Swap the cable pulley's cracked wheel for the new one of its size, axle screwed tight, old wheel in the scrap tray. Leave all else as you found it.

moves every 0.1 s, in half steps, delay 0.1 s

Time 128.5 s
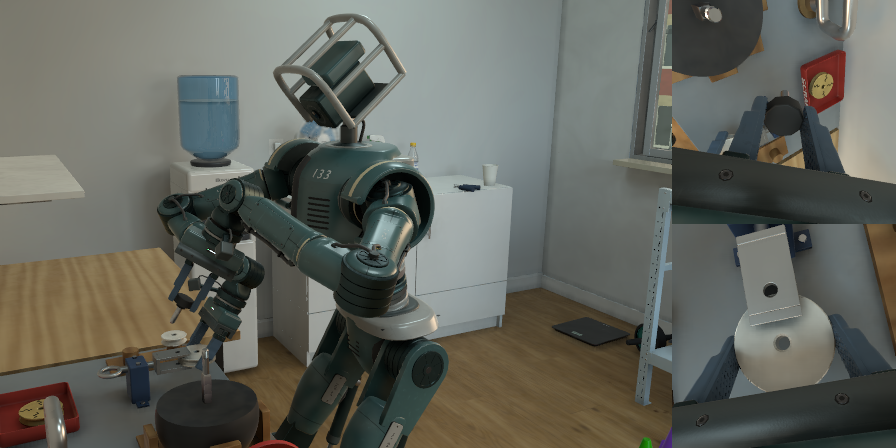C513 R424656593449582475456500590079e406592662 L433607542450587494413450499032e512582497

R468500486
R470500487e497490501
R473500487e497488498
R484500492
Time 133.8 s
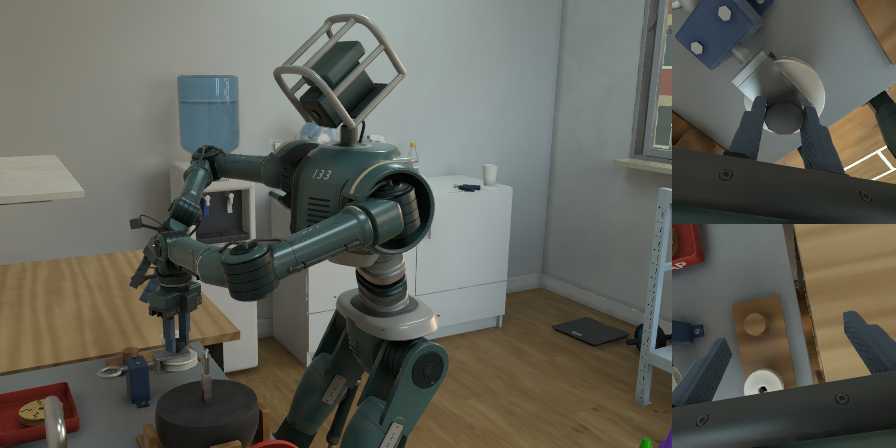C513 R385633634451584476455500590104e415569720 L418648589500600500556500583032e465588531

L501500506498608499500
L501500506498608499500
L502500504499608497500
L502500504499608497500
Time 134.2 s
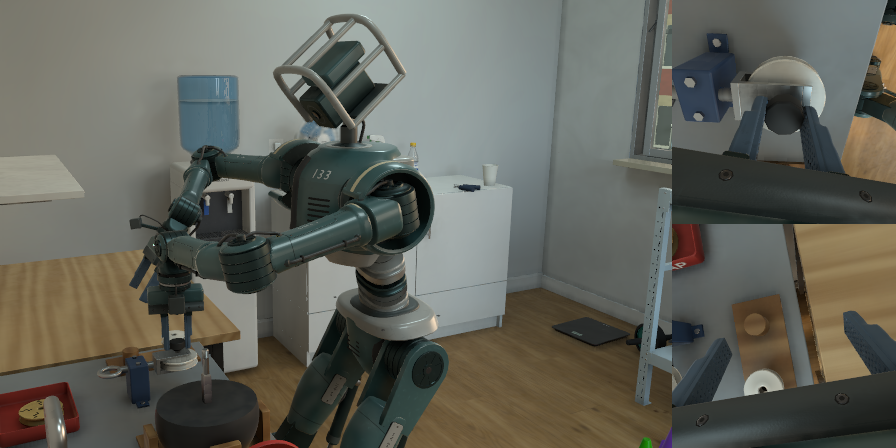C513 R385633634451584476455500590104e415569720 L418648589500600500598500519032e464585531

L502500504499608497500
L502500504501608496500
L502500504499608494500
L504500505498606496500
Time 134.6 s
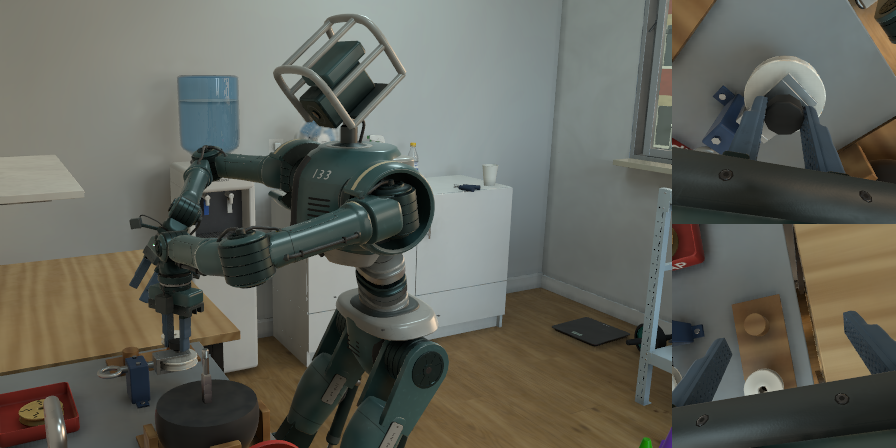C513 R385633634451584476456500590104e415569720 L418648589499600500576501435032e463582531

L504500505498608496500
L505500503498608496500
L503500502496608495500
L503500502496606495500
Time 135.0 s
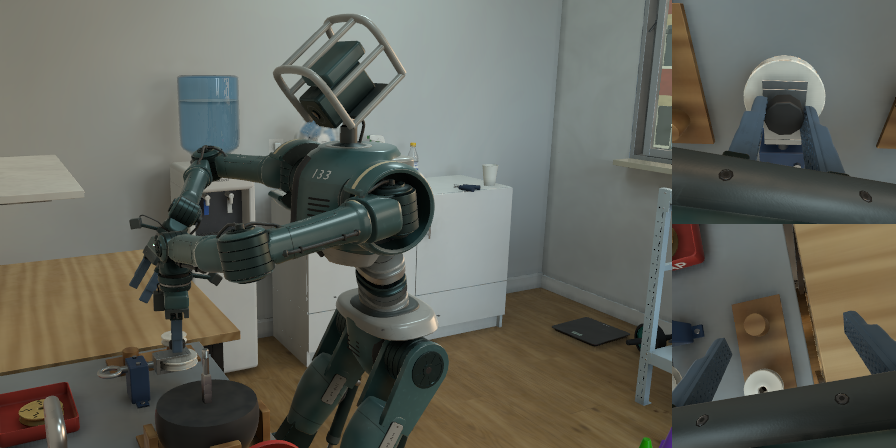C513 R385633634451584476456500590104e415569720 L418648590499600501507501400032e463580531

L503500502498600496500
L503500502497564498500
L503498502498524499500
hold
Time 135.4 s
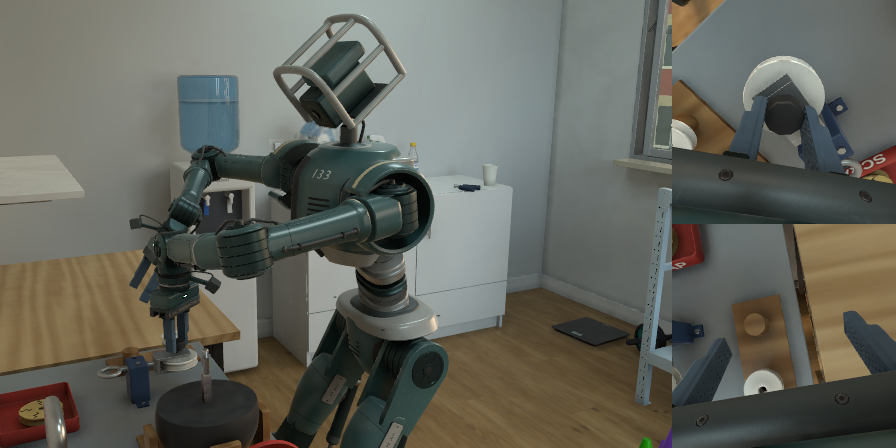C513 R385633634451584476456500590104e415569720 L418648590500600501462501408032e463579531

hold
L500500500500500500500
hold
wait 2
L502500501497454501510
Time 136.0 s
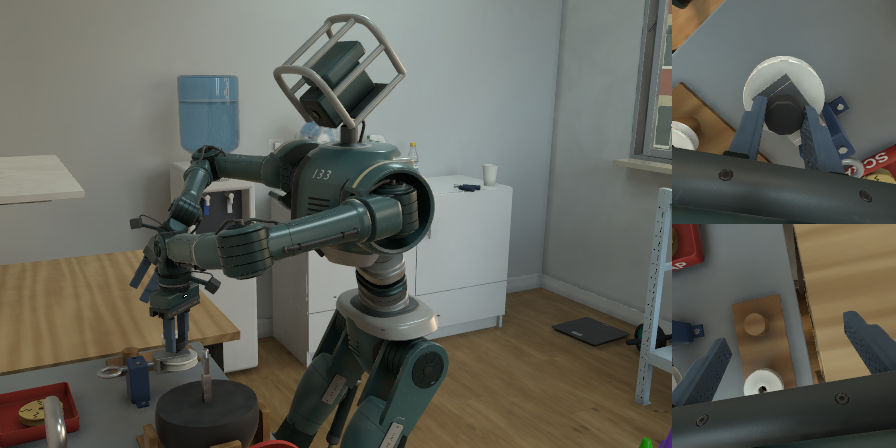C513 R385633634451584476455500590104e415569720 L418648590500600501461501408031e463579531

L503500502499408502508
L503498502499390502500
L501498498501388503500
L500500500502388501500
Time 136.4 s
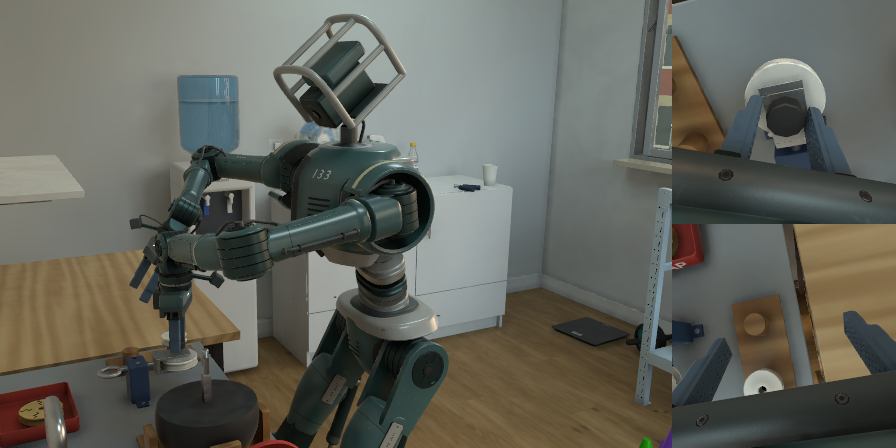C513 R385633634451584476455500590104e415569720 L419648590500600500514500401039e462580531

L500500500502388501500
L500500500501388503500
L500500500501388503500
L500500500502388501500
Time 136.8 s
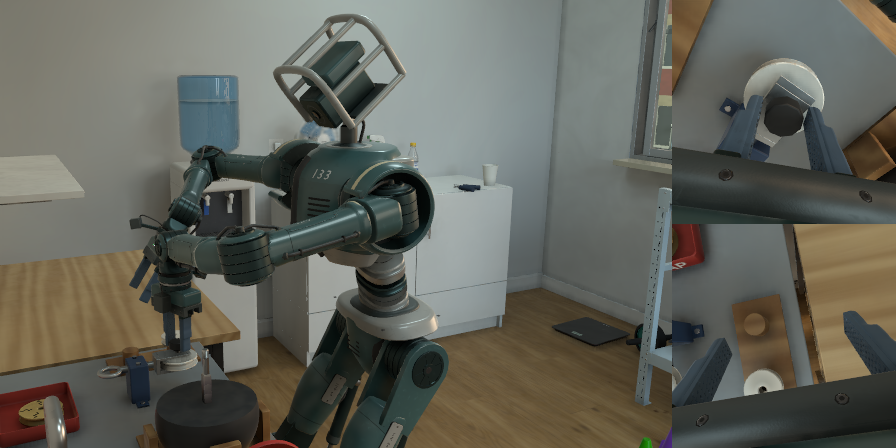C513 R385633634451584476455500590104e415569720 L419648590500600500583500444039e463582531

L500500500502388501500
L500500500501388503500
L500500500499390502500
L500500500501390503500
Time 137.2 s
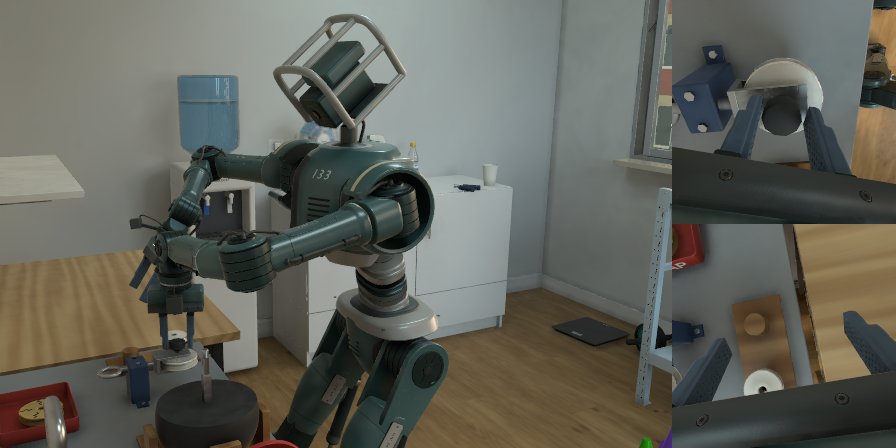C513 R385633634451584476455500590104e415569720 L419648590500600500597500525039e464584531

L499500502501388503500
L500500500502388501500
L500500500502388501500
L500500500501388503500
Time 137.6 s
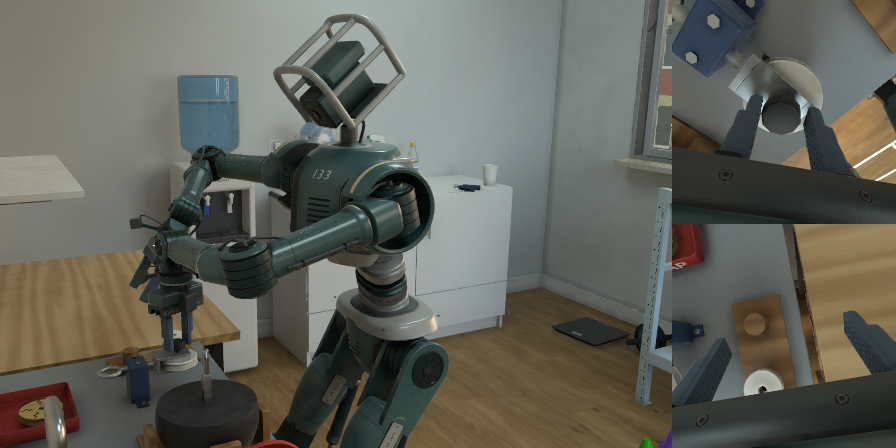C513 R385633634451584476455500590104e415569720 L419648590500600500538500593039e464588531

L500500500501388503500e502508501
L500500500502388501500
L500500500502388501500
L500500500500388500500
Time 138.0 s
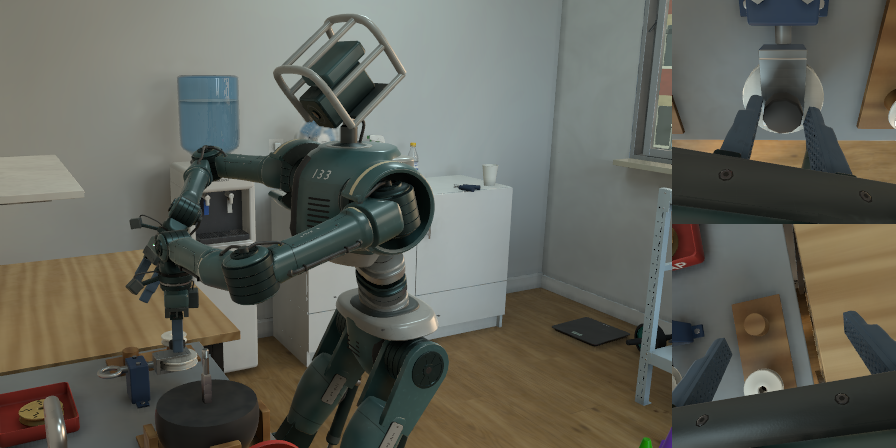C513 R385633634451584476455500590104e415569720 L419648590500600500466500594039e465590531

L499500502499388502500
L499500502501388503500
L502502501502388501500
L500500500502388501500
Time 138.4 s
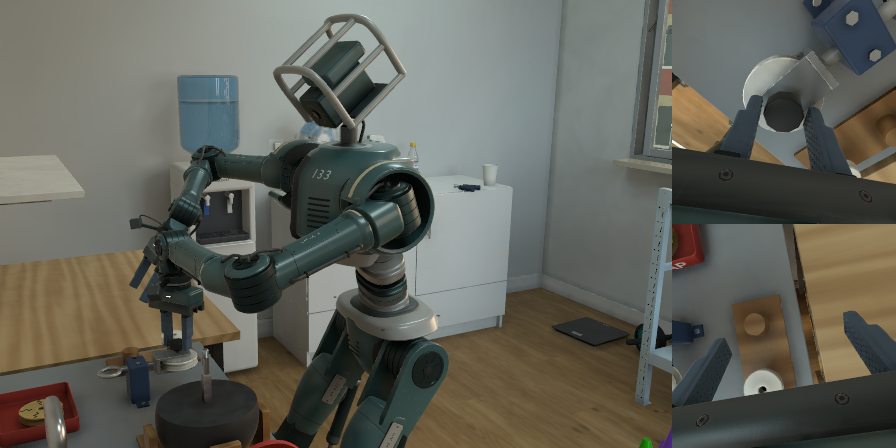C513 R385633634451584476456500590104e415569720 L418648590500600500407500537039e466594533

L500500500499404502480
L500500500500482500500
L500500500498566499500
L503500499499604497500
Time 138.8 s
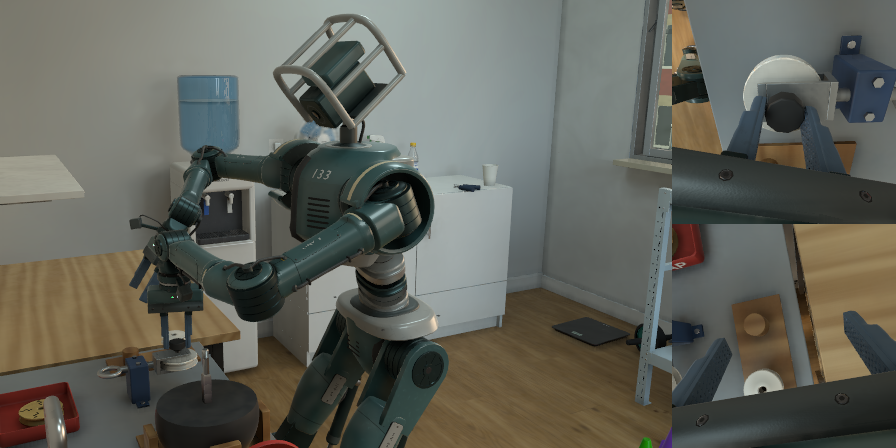C513 R385633634451584476455500590104e415569720 L418648590500600500400500491032e466596533

L503500499499612497500
L502500501499612497500
L500500500498612496500
L500500500498612496500
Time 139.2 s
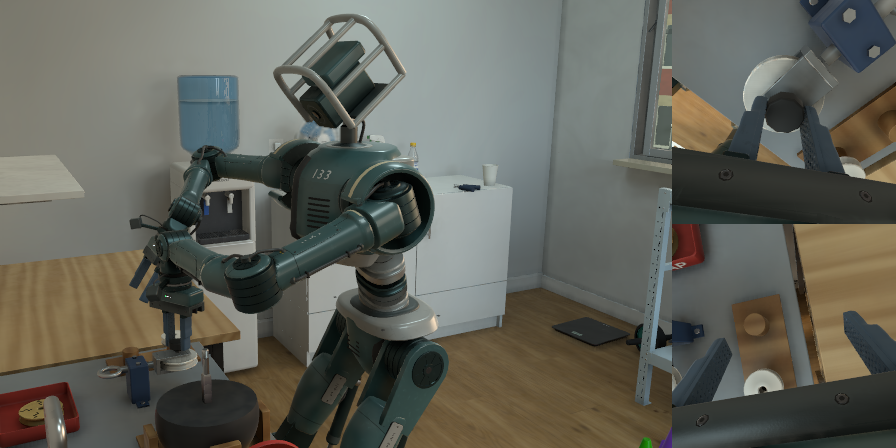C513 R385633634451584476455500590104e415569720 L419648590499600500419499559032e466593532

L500500500498614496500
L499500502497614498500
L499502502497612498500
L498502503498612499500
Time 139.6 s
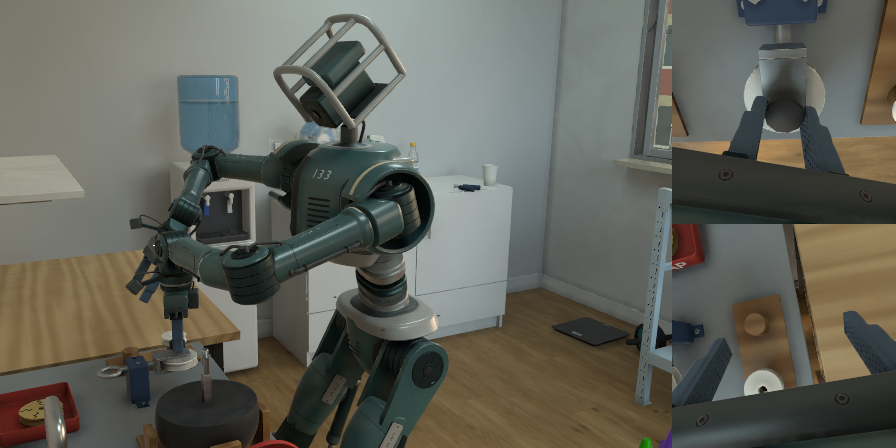C513 R385633634451584476455500590104e415569720 L419648589500600501490499600032e465589531

L498502503498614499500
L499502504498612499500
L498502506498612499500
L498502506498612499500
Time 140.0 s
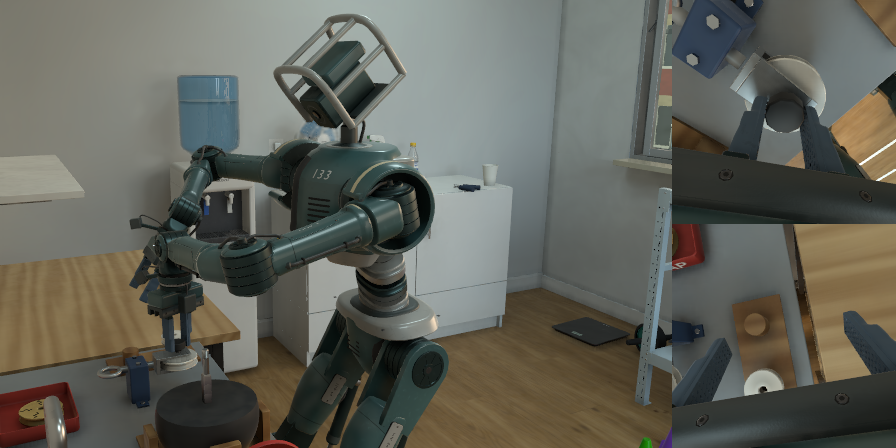C513 R385633634451584476455500590104e415569720 L419648589500600500567500574032e464585531

L500502507501612498500
L500502507501612498500
L503502507499612497500
L503502507501614496500
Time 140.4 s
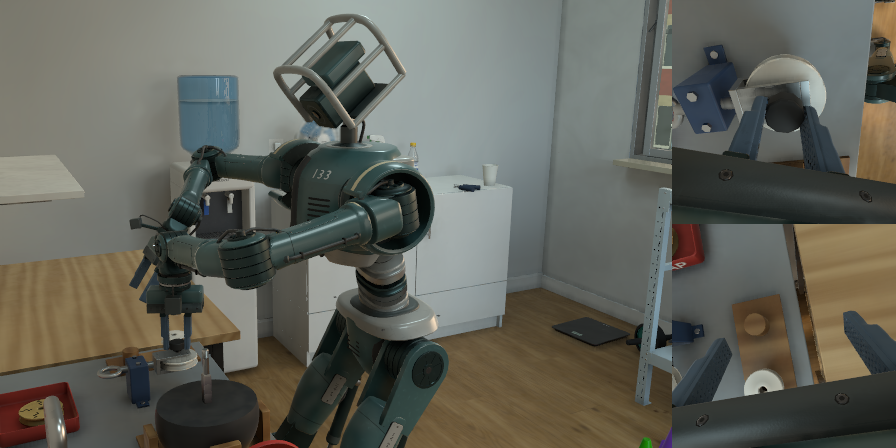C513 R385633634451584476455500590104e415569720 L418648589499600499600501500032e463582531

L503502507501614496500
L506502506499612494500
L506502506499612494500
L506502506497612493500
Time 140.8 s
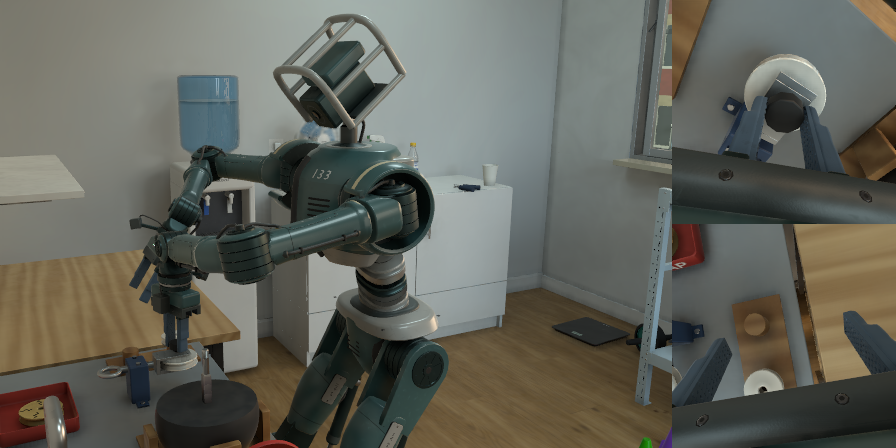C513 R385633634451584476455500590104e415569720 L418648589498600500567501425032e463580531

L507502504497614493500
L507502504496614495500
L506502502498606496500
L506502502498566496500
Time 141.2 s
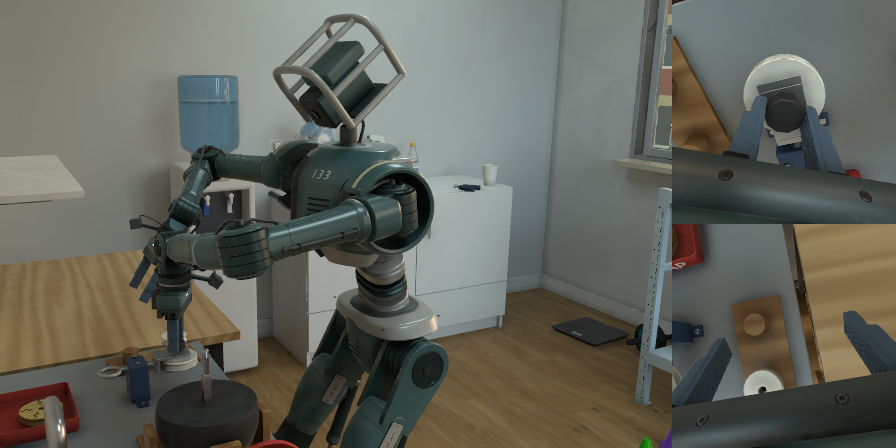C513 R385633634451584476456500590104e415569720 L418648590499600501479501402032e462578531

hold
L507502500497504498500
hold
L500500500500500500500
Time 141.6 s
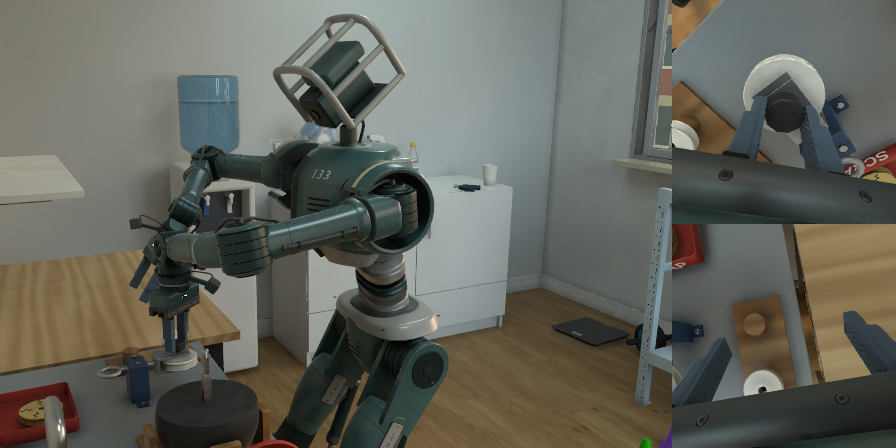C513 R385633634451584476456500590104e415569720 L418648590499600501460501408032e462578531

hold
hold
hold
L504500501498452499510
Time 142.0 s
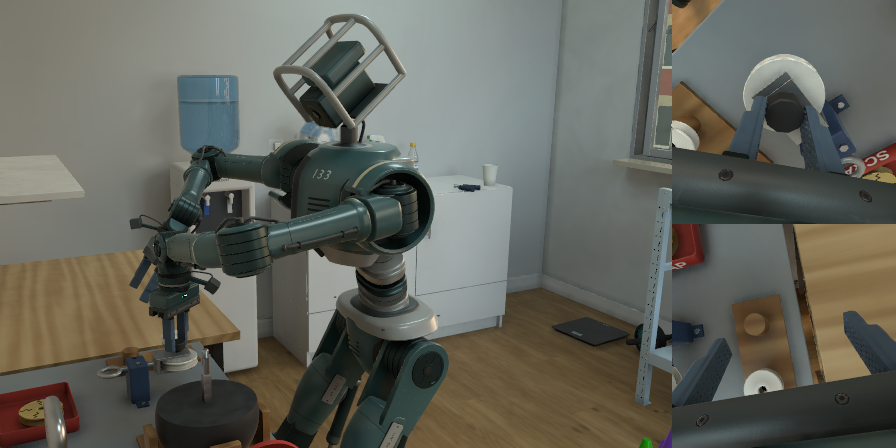C513 R385633634451584476455500590104e415569720 L418648590499600501460501408032e462578531

L506502499498406499508
L504502501500388500500
L502500501501388503500
L500500500501388503500
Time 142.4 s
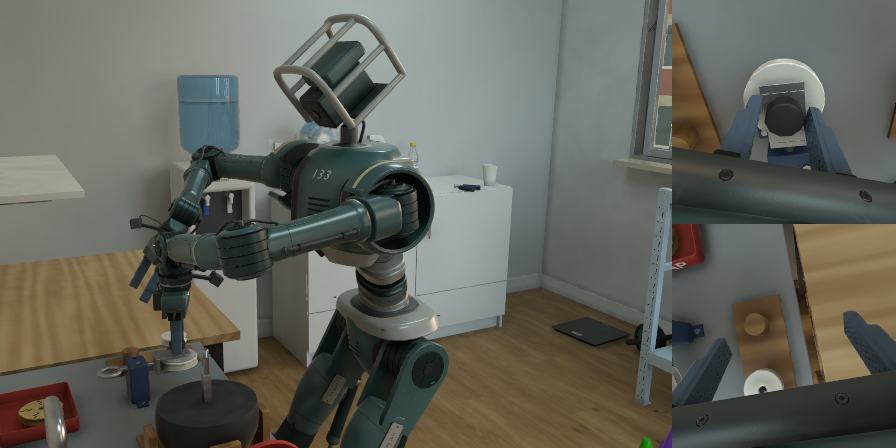C513 R385633634451584476455500590104e415569720 L418648590500600500524500403040e462579531

L500500500501388503500
L500500500502388501500
L500500500502388501500
L500500500501388503500
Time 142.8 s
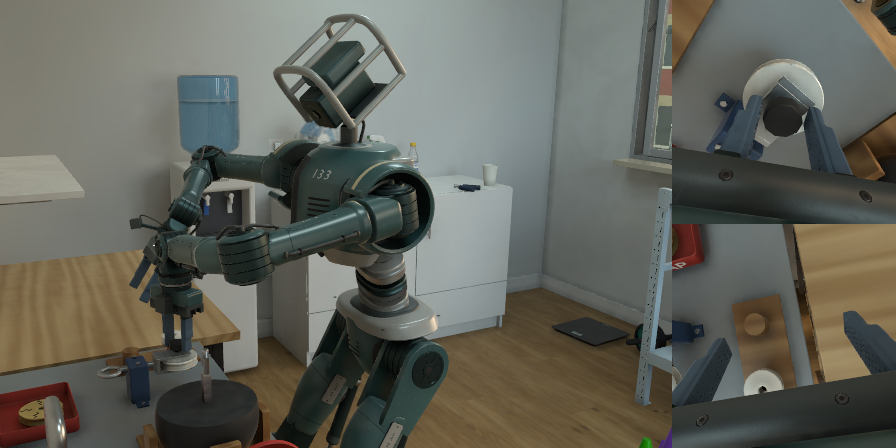C513 R385633634451584476455500590104e415569720 L419648590500600500588500453040e463581531

L500500500501388503500
L500500500502388501500
L500500500502388501500
L500500500499388502500
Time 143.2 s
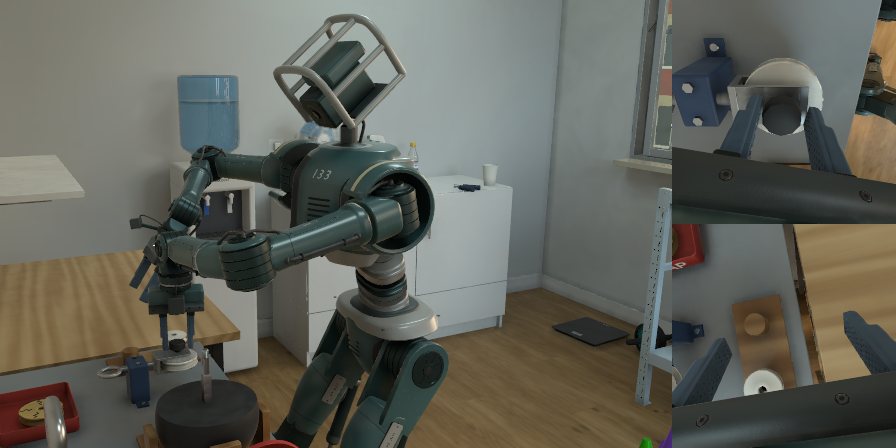C513 R385633634451584476455500590104e415569720 L419648590500600500594500534040e463584531

L500500500499388502500
L499500502501388503500e503508499
L500500500501388503500
L500500500501388503500
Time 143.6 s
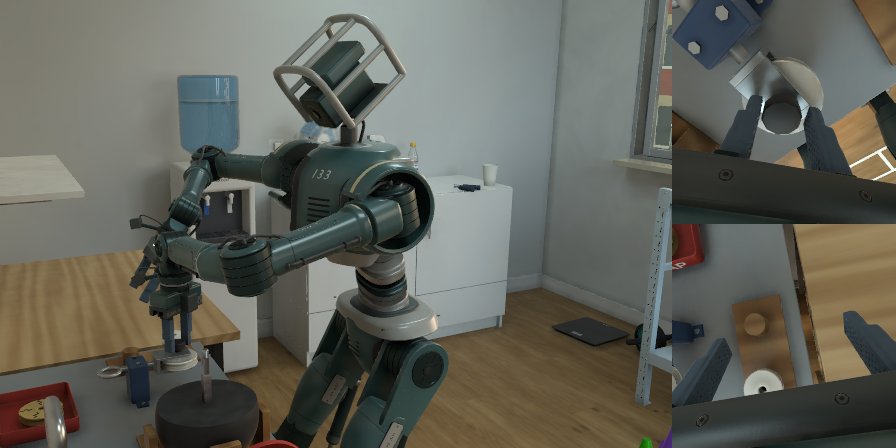C513 R385633634451584476456500590104e415569720 L419648590500600500528500596040e464587531

L500500500502388501500
L500500500502388501500
L500500500501388503500
L500500500501388503500
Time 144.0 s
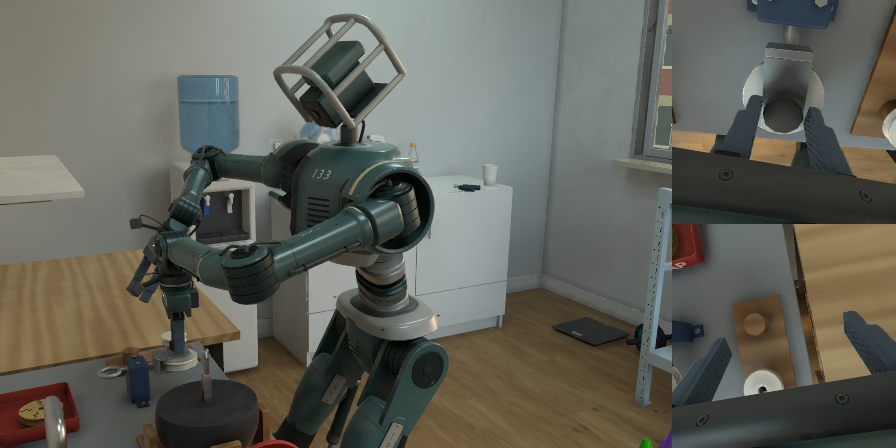C513 R385633634451584476456500590104e415569720 L419648590500600500456500590040e465589532

L499500502502388501500
L500500500500390500500
L501500503499388502500
L500500500501388503500e503512502
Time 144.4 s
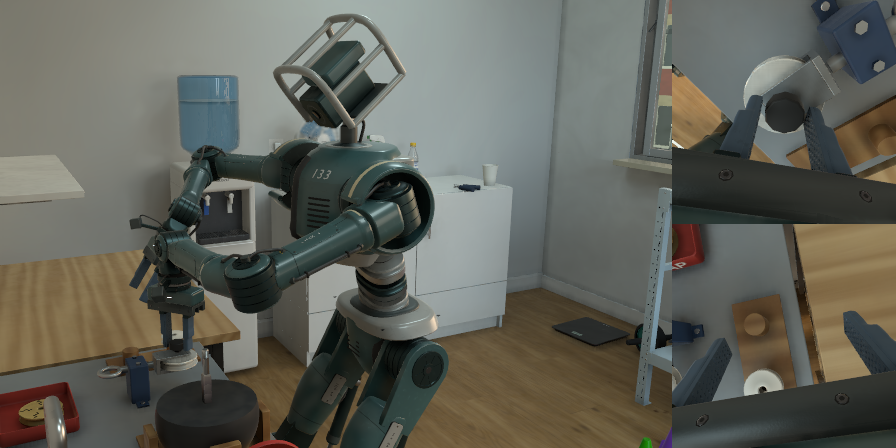C513 R385633634451584476455500590104e415569720 L419648590500600500404500528040e466593532

L500500500502404501480
L500500500500482500500
L500502500498564499500
L503502499498604499500
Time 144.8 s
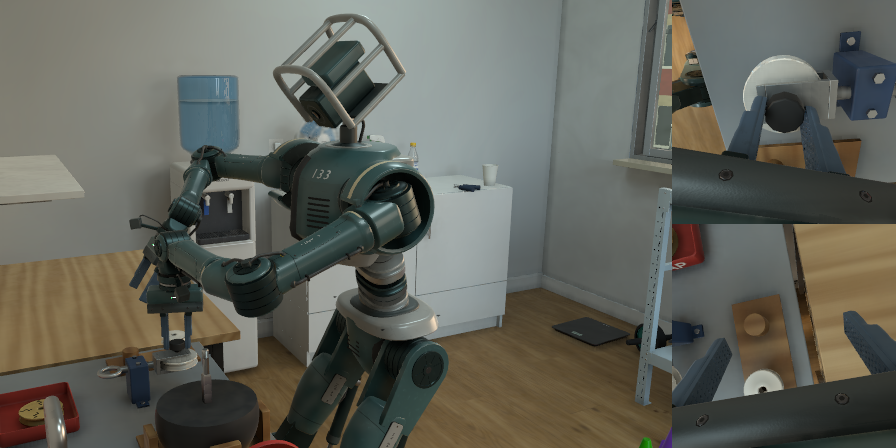C513 R385633634451584476455500590104e415569720 L418648590500600500400500491032e466595533

L503502499499612497500
L502502501499614497500
L500502500498612496500
L500502500498612496500
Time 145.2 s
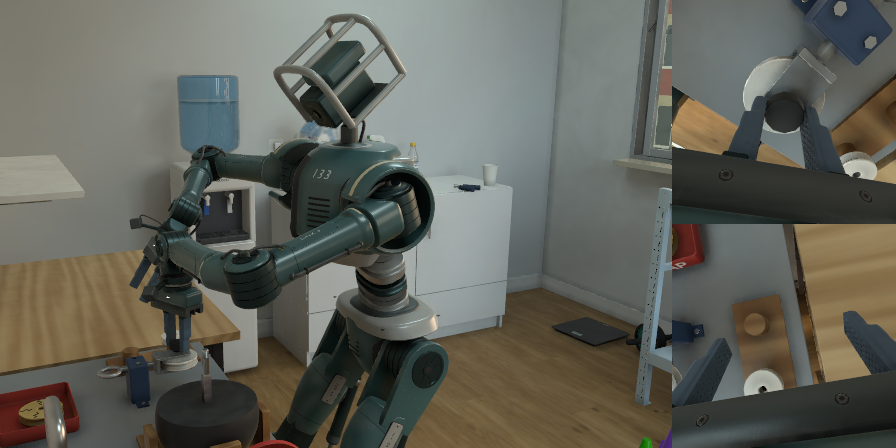C513 R385633634451584476455500590104e415569720 L419648590499600501426499568032e465591531

L500502500497612498500
L499502502497612498500
L499502502497612498500
L498502503498614499500
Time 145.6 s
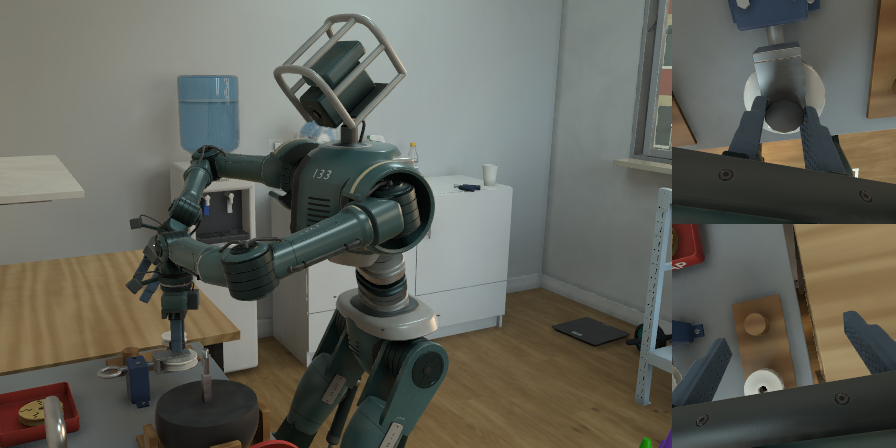C513 R385633634451584476455500590104e415569720 L419648589500600501500499600032e465588531

L498502503498612499500
L498502503498612499500
L499502504498612499500
L499502504498614499500
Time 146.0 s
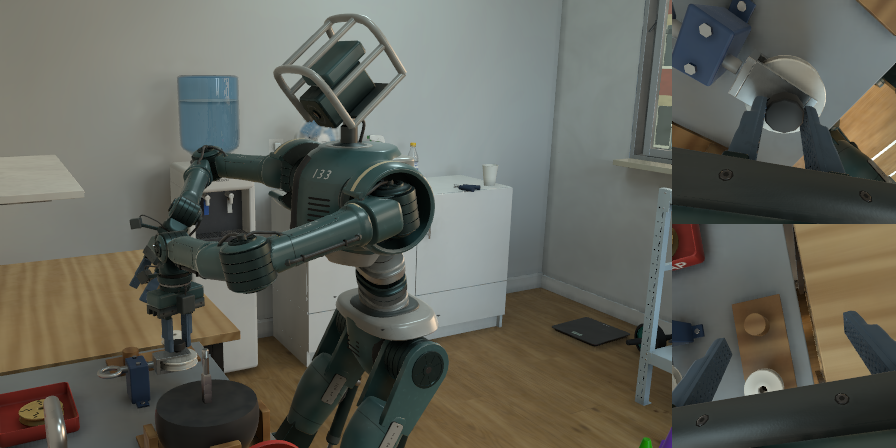C513 R385633634451584476455500590104e415569720 L419648589500600500581500559032e464584531

L501502506498614499500
L501502506499612497500
L501502506499612497500
L503502507501612496500
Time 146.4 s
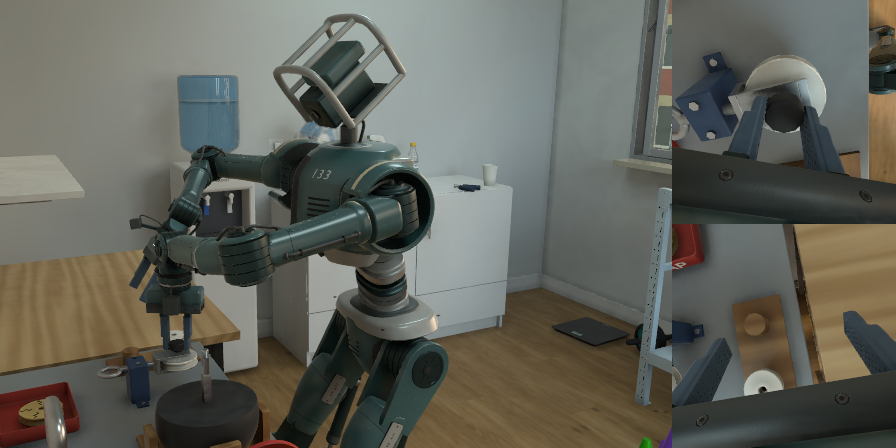C513 R385633634451584476455500590104e415569720 L418648589499600499599501490032e463581531

L503502507501614496500
L504502505499614494500
L504502505497612493500
L507502504497612493500
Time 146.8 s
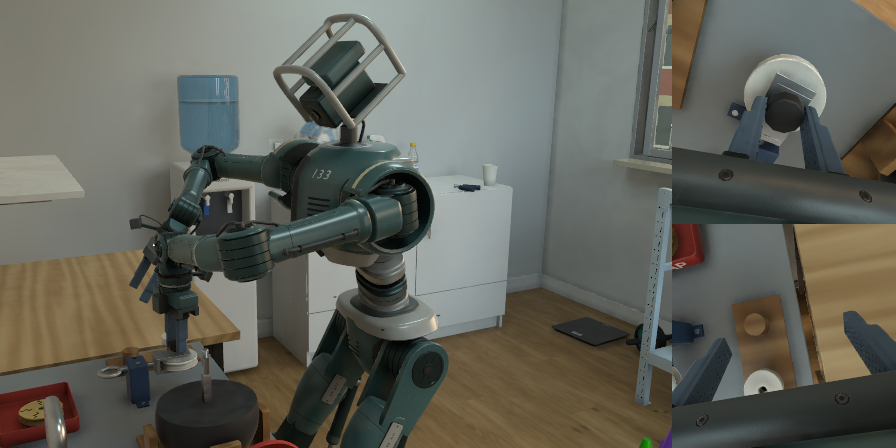C513 R385633634451584476456500590104e415569720 L418648589498600501558501419032e463579531

L507504504498614496500
L505504503498614496500
L506504502496604495500
L506504502496566495500
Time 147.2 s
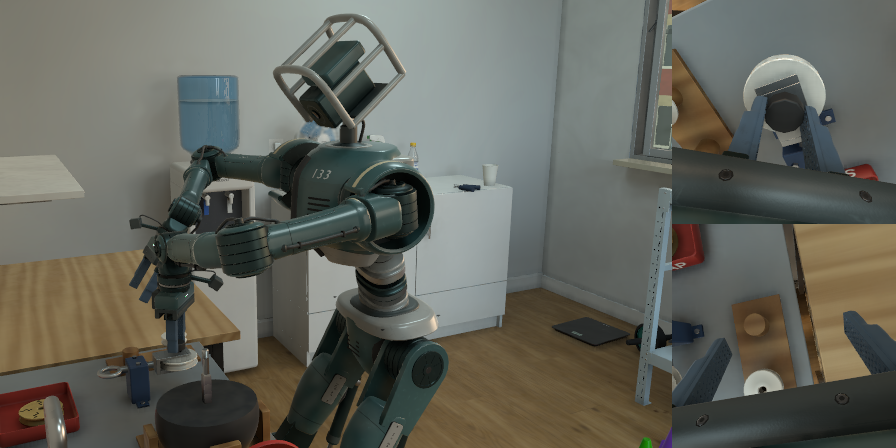C513 R385633634451584476456500590104e415569720 L418648590499600501479501402032e463578531

L506502502497524498500
hold
hold
L500500500500500500500
hold
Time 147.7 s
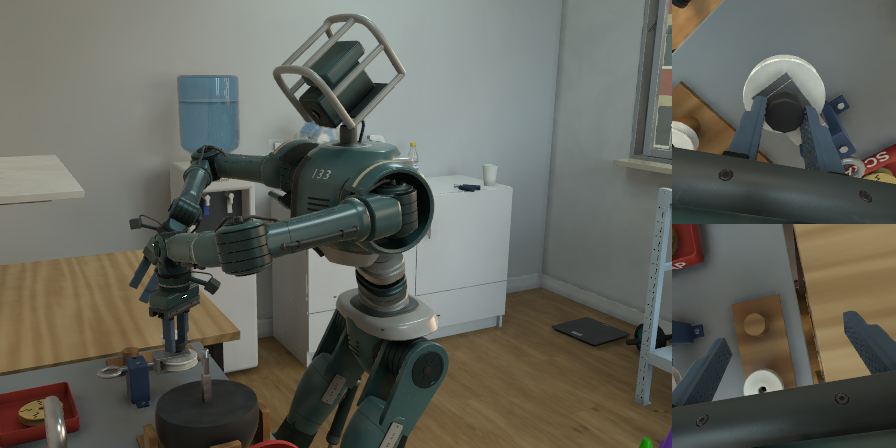C513 R385633634451584476456500590104e415569720 L418648590499600501460501408032e462577531

hold
hold
L503502499498452499510
L506502499498406499508
L504502501499388502500
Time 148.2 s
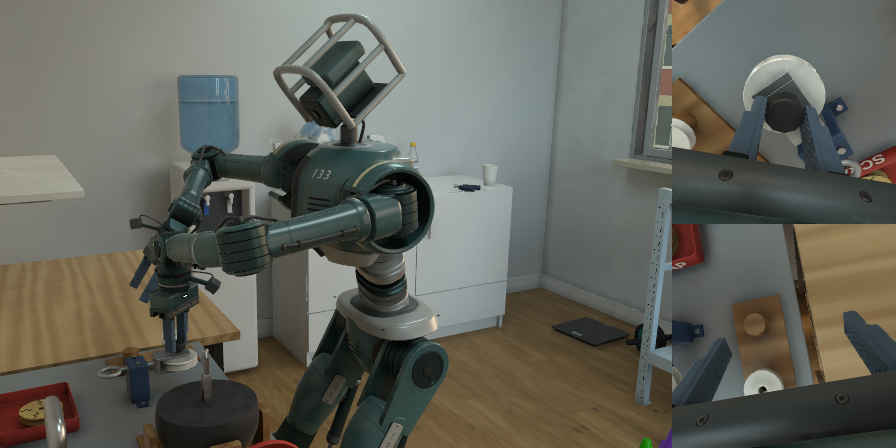C513 R385633634451584476455500590104e415569720 L418648590500600501473501404034e462578531

L502500501501388503500
L500500500501388503500
L500500500501388503500
L500500500501388503500
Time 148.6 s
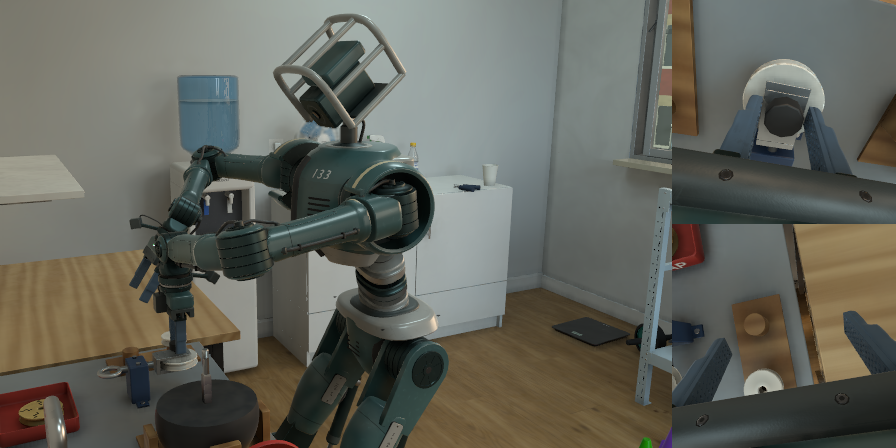C513 R385633634451584476455500590104e415569720 L419648590500600500562500421040e463580531

L500500500502388501500
L500500500502388501500
L500500500501388503500
L500500500501388503500
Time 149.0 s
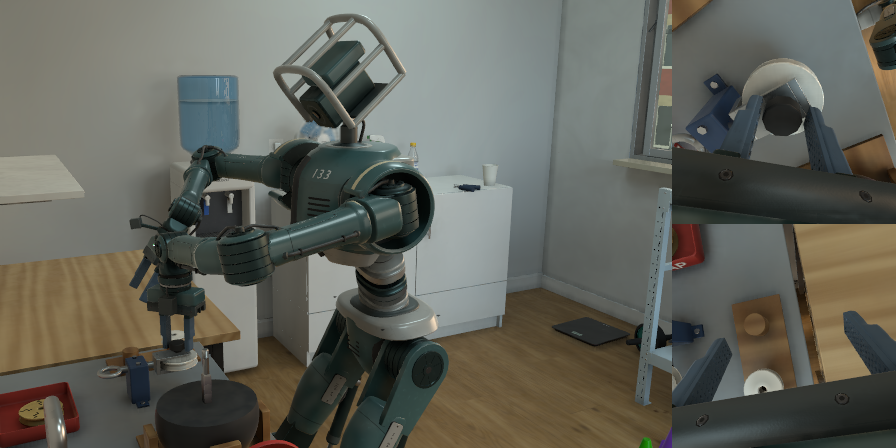C513 R385633634451584476455500590104e415569720 L419648590500600500600500493040e463582531

L500500500501388503500
L500500500502388501500e499502502
L499500502502388501500
L499500502501388503500
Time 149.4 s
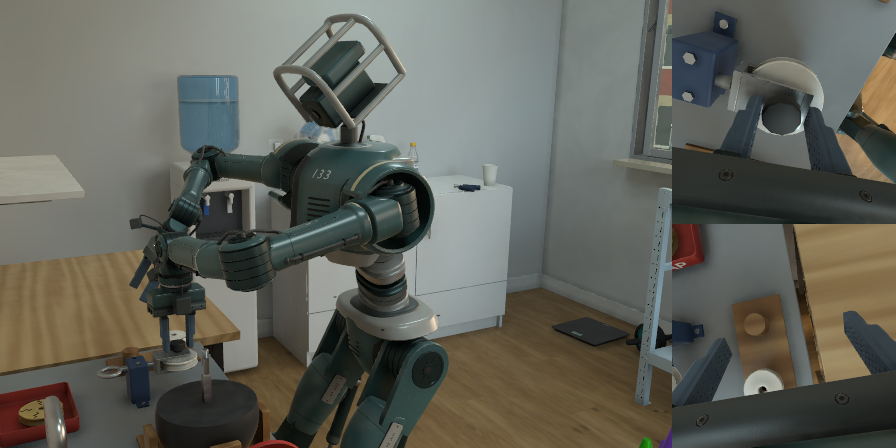C513 R385633634451584476455500590104e415569720 L419648590500600500579500561040e463584531

L500500500501388503500
L500500500501388503500
L500500500502390501500
L502500501502388501500
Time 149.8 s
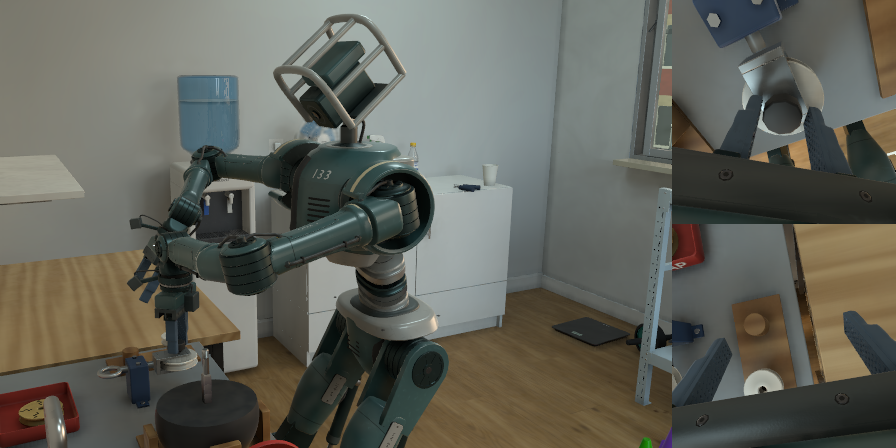C513 R385633634451584476455500590104e415569720 L418648590500600500507500600040e464586531

L500500500500386500500
L500500500499388502500
L499500502501390503500
L500500500501388503500
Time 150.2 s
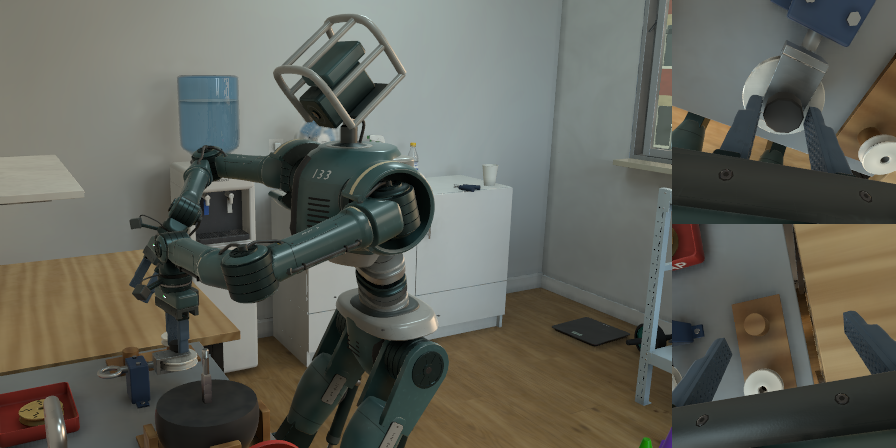C513 R385633634451584476455500590104e415569720 L419648590500600500430500572040e465589532

L500500500502388501500
L500500500502388501500
L500500500502404501480
L500500500500480500500
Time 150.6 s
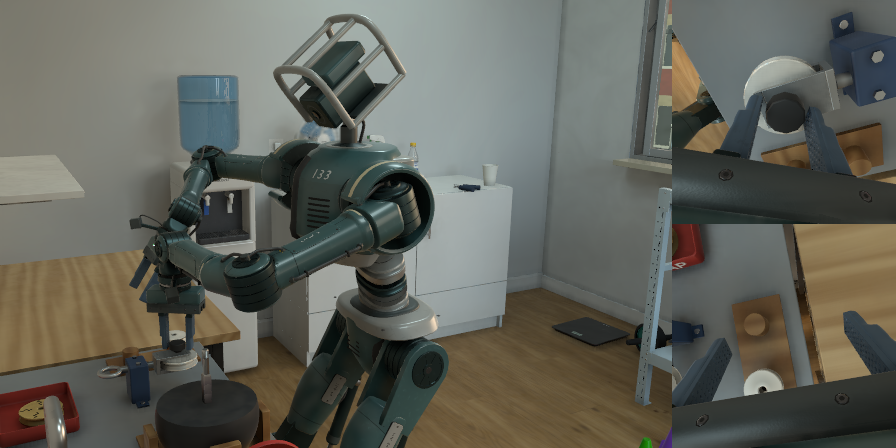C513 R385633634451584476456500590104e415569720 L418648590500600500400500497040e466593532

L502500501498564499500
L503500499498606499500
L503502499499612497500
L503502499498612496500
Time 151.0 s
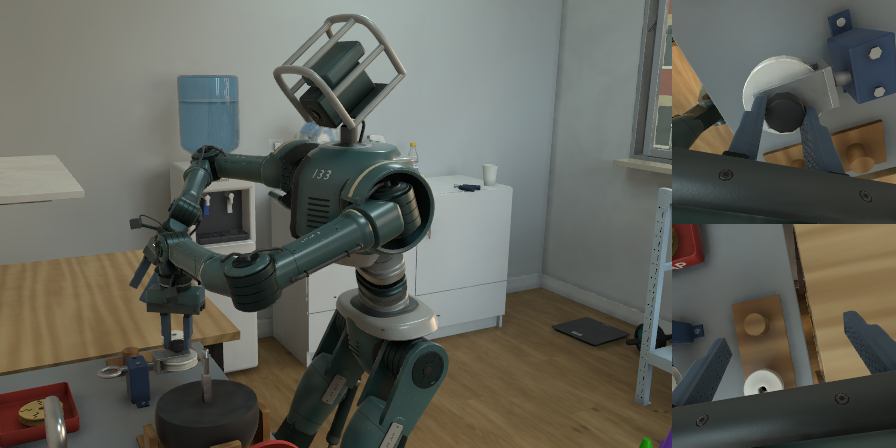C513 R385633634451584476456500590104e415569720 L418648590499600500402499521032e465592532

L500502500498614496500
L500502500498614496500
L500502500497612498500
L499502502497612498500
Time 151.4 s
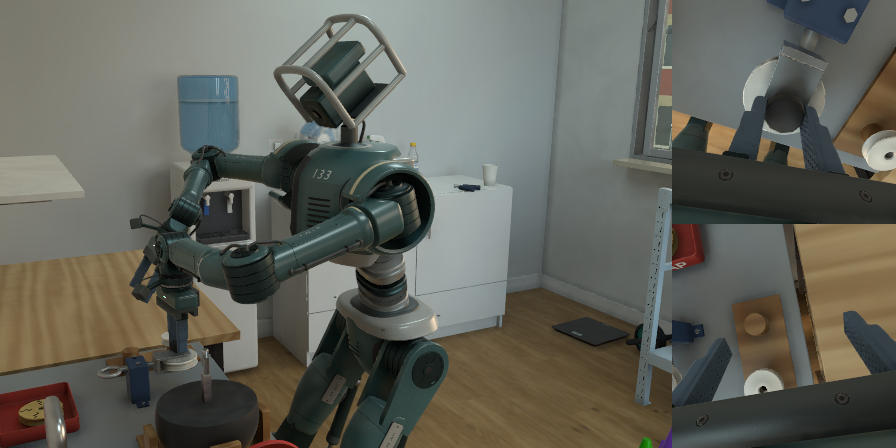C513 R385633634451584476455500590104e415569720 L419648590500600501451499587032e465589531

L499502502497612498500
L499502502497612498500
L498502503498612499500
L498502503498612499500
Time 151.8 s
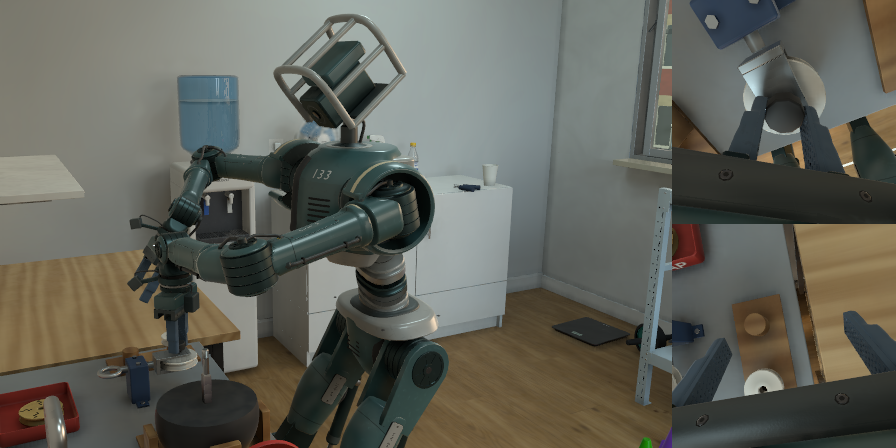C513 R385633634451584476455500590104e415569720 L419648589500600501531499595032e464585531

L499502504498614499500
L499502504498614499500
L501502506498614499500
L501502506499612497500
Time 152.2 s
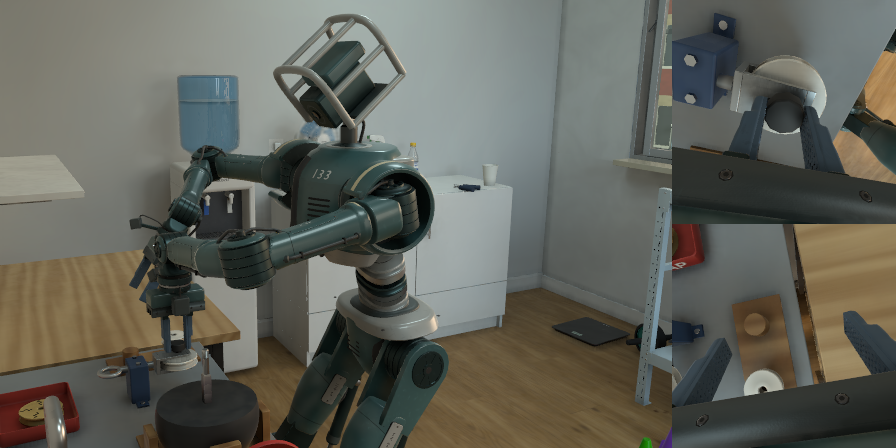C513 R385633634451584476455500590104e415569720 L418648589500600500592500540032e463582531

L501502506499612497500
L503502507499612497500
L503502507501612496500
L504502505499612494500
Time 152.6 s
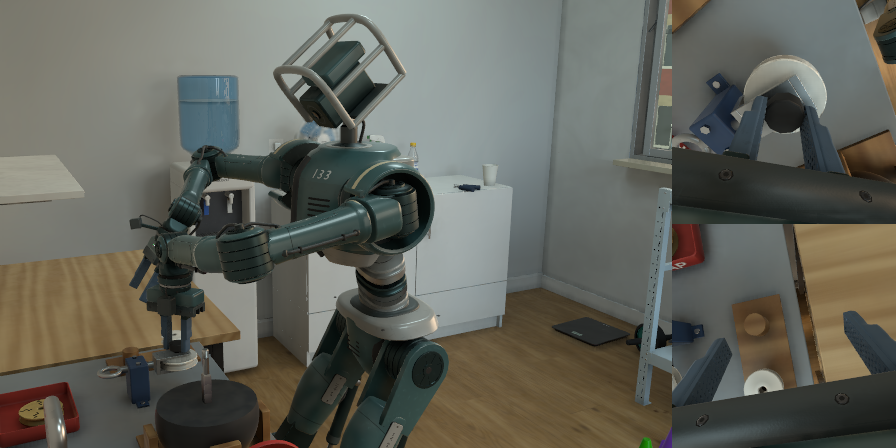C513 R385633634451584476455500590104e415569720 L418648589499600499591501459032e463580531

L504502505499614494500
L507502504499614494500
L507502504497612493500
L506502502496612495500
